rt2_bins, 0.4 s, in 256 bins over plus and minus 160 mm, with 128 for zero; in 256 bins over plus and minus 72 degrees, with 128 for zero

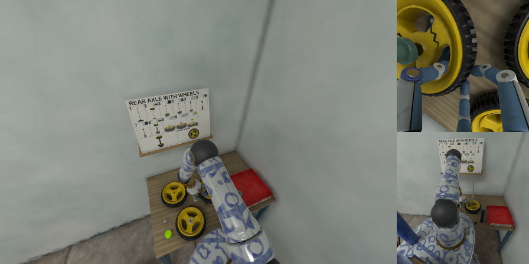R 483 147 692, 11 -32 -94, -32 88 -34, 33, tips 0 -31 146, 16 14 145, -16 13 144. Base. Camera 26 152 1573, 78 0 -63, 0 -100 0

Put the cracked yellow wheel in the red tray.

0 128 129 130 126 127 128 225 128 127 129 131 126 129 125 127 129 128 128 128
